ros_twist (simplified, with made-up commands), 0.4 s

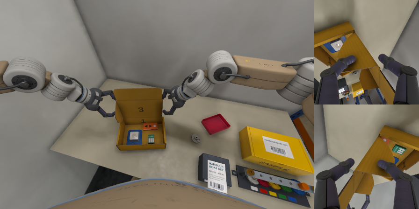R 443 -31 210, 29 45 -85, -91 -16 -39, 48, tips 0 -34 146, 0 31 146. L 433 205 211, 32 -43 -84, 91 -9 40, 48, tips 0 33 146, 0 -31 146. Base. Head 0 52. Camera 92 1 659, 62 0 -79, 0 -100 0

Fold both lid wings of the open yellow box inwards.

right_twist: {linear: {x: 0.000, y: 0.008, z: -0.004}, angular: {x: -0.05, y: 0.07, z: 0.07}}
right_gripper: {position: 0.051}
right_thumb: {thumb_x: 0.000, thumb_y: 0.000, thumb_z: 0.000}
right_index: {index_x: 0.000, index_y: 0.003, index_z: 0.001}
left_twist: {linear: {x: 0.000, y: -0.009, z: -0.002}, angular: {x: 0.04, y: 0.08, z: -0.06}}
left_gripper: {position: 0.050}
left_thumb: {thumb_x: 0.000, thumb_y: 0.000, thumb_z: 0.000}
left_index: {index_x: 0.000, index_y: -0.005, index_z: 0.000}
cmd_vel: {linear: {x: 0.000, y: 0.000}, angular: {z: 0.000}}
head: {pan: 0.00, tilt: 0.00}
